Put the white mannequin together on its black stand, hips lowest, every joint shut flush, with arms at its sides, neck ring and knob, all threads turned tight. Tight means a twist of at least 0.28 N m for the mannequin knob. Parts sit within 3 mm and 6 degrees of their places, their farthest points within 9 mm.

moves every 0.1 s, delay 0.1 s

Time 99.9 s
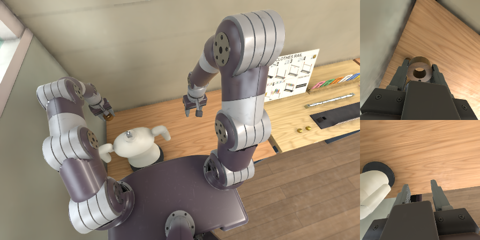C560 R516652347499600504596500529048e528538306 L393688361500600500582500558050e415584315

R501478499e500479501 L500477499e500480500
R500479499e499480502 L501479500e500481501
R500479499e499480502 L501479499e500480501
R501478499e500479501 L501478498e500479500
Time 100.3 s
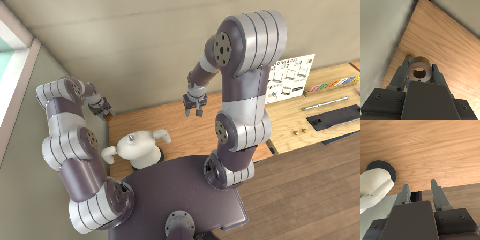C560 R516652347499600504596500529048e528538306 L393688361500600500582500558050e415584315

R501478499e500479501 L500477499e500479500
R501479499e499480502 L500478499e500481501
R500478499e499480501 L501478499e500480501
R500479499e500480501 L501478500e500480501
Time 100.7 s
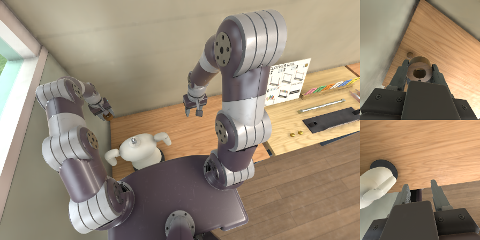C560 R516652347499600504596500529048e528538306 L393688361500600500582500558050e415584315

R501483499e499482504 L501482499e499484501
R501489499e498486507 L500489499e499489502
L500495499
hold
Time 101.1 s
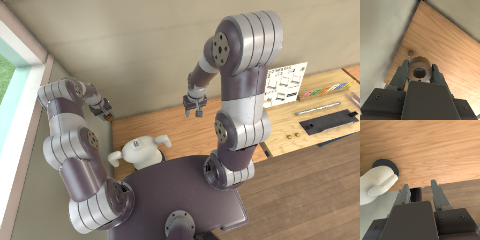C560 R516655347499600504596500529048e527539308 L392690361500600500582500558050e414585316

hold
hold
hold
L506493494500501500500
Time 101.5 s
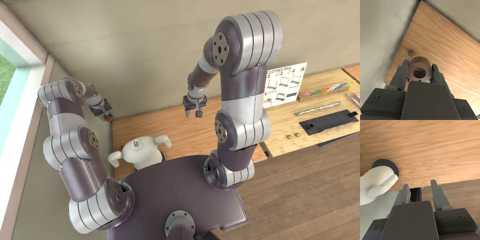C560 R516654347499600504596500529048e528539308 L393689361500600500582500558050e414585315

L511488487499502499500
L518481478497503499500
L524475471497503499500
L528471467497504499500
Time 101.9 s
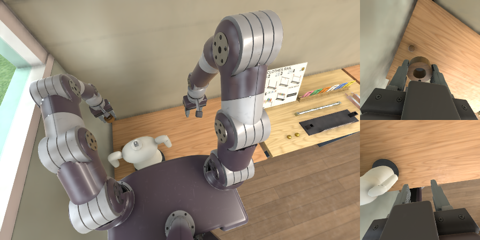C560 R516654347499600504596500529048e528539308 L401681351501600498584501554050e418574311

L529469465497505499500
L529469465498505499500
L529470465499504500500
L529470464499504500500
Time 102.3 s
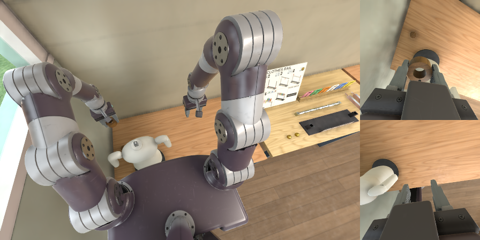C560 R516654347499600504596500529048e527539308 L413668337500600496588502548050e426557301

L530470464500505499500
L530471464501505499500
L530472465501505500500
L530476465501506500500
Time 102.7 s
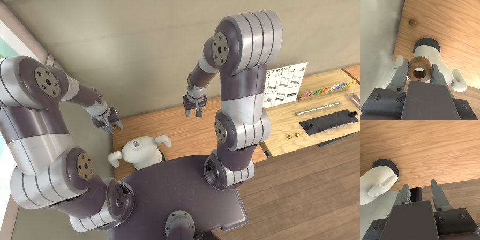C560 R516654348499600504596500529048e527539308 L426656322499600499591501541050e436544286

L529480467501506500500
L523486474501505499500
L516491482500503499500
L508495490
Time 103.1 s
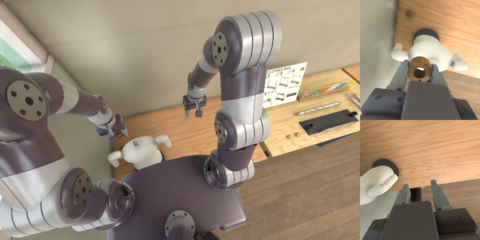C560 R516654348499600504596500529048e527539309 L434651313499600501593500536050e442538273

hold
hold
L500500500500501500500
L500499499
